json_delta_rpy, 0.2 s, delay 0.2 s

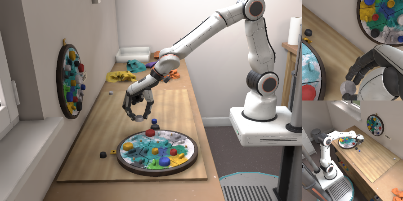R 646 143 91, 4 -1 -100, 100 3 4, 31, tips 21 40 176, 34 93 178, 9 93 177, -14 61 79, -31 59 72. Base. Camera 521 1427 679, 5 -93 -37, -100 -4 -4

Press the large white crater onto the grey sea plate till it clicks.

{"arm": {"position": {"x": -27.7, "y": 48.7, "z": -1.0}, "rotation": {"roll": 0.2, "pitch": -0.1, "yaw": 9.0}, "grip": 0.12}}
